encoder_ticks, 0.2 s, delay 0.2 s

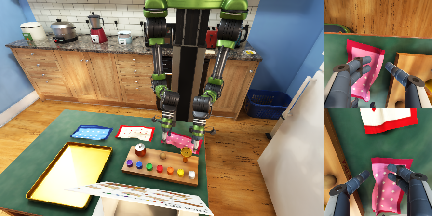R joints -20 10 106 -17 -79 -157, 560 -87 839, 2 -1 -100, -99 11 -2, 40, tips 0 -27 145, 12 29 146, -12 29 146. L joints -18 17 100 -10 -77 -166, 599 72 849, 0 0 -100, 100 -5 1, 31, tips 0 25 145, 12 -23 147, -12 -23 147. Torso joints 561. Base. Camera 1145 -21 1534, -77 -12 -63, -15 99 0
1825,2167,3258,1851,1147,265,40,0,-27,145,12,29,146,-12,29,146,1842,2238,3182,1935,1170,160,31,0,25,145,12,-23,147,-12,-23,147,561,0,0,2048

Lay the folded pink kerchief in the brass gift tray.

1832,2181,3226,1849,1148,277,25,0,-18,143,12,22,145,-12,20,145,1846,2239,3147,1945,1196,152,30,0,25,145,12,-23,147,-12,-23,146,561,0,0,2048
